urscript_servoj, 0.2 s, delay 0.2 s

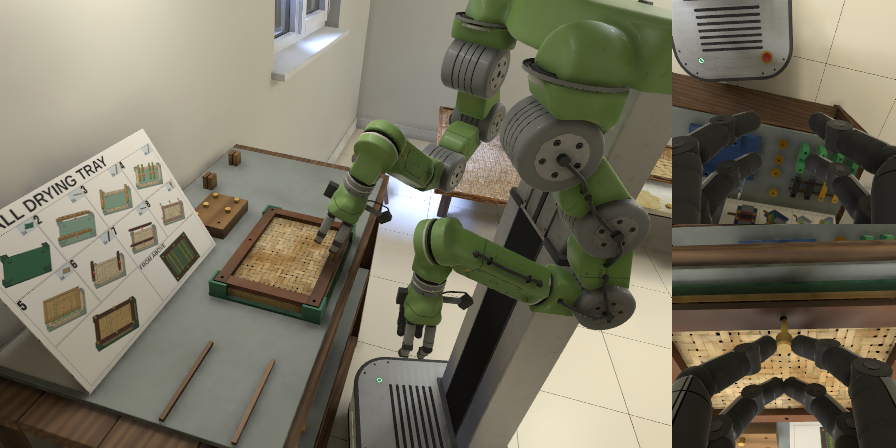R joints -48 -36 80 78 101 149 83, 371 20 100, 30 -9 -95, 26 97 -1, 10, tips 18 -12 147, 18 13 147, -18 6 146, -18 -7 146. L joints -4 -48 16 144 123 144 33, 192 191 -10, 0 0 -100, 7 100 0, 35, tips 19 25 146, 18 -25 147, -18 -25 147, -18 25 147. Torso joints 672. Base. Camera 410 785 665, -6 -83 -56, -100 0 10
servoj([-0.8370, -0.6232, 1.3960, 1.3619, 1.7612, 2.6046, 1.4550]) # right
rq_move(235) # right
set_thumb([0.018, -0.012, 0.147]) # right
set_index([0.018, 0.013, 0.147]) # right
set_middle([-0.018, 0.006, 0.146]) # right
set_ring([-0.018, -0.007, 0.146]) # right
servoj([-0.0628, -0.8464, 0.2727, 2.5116, 2.1489, 2.5109, 0.5685]) # left
rq_move(185) # left
set_thumb([0.019, 0.025, 0.146]) # left
set_index([0.018, -0.025, 0.147]) # left
set_middle([-0.018, -0.025, 0.147]) # left
set_ring([-0.018, 0.025, 0.147]) # left
set_torso([0.672])
set_base([0.000, 0.000, 0.0000])

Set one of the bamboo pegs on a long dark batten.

servoj([-0.8348, -0.6261, 1.3888, 1.3707, 1.7658, 2.6001, 1.4573]) # right
rq_move(255) # right
set_thumb([0.018, -0.008, 0.146]) # right
set_index([0.018, 0.007, 0.145]) # right
set_middle([-0.018, 0.002, 0.145]) # right
set_ring([-0.018, -0.003, 0.145]) # right
rq_move(184) # left
set_middle([-0.018, -0.026, 0.147]) # left
set_ring([-0.018, 0.025, 0.146]) # left
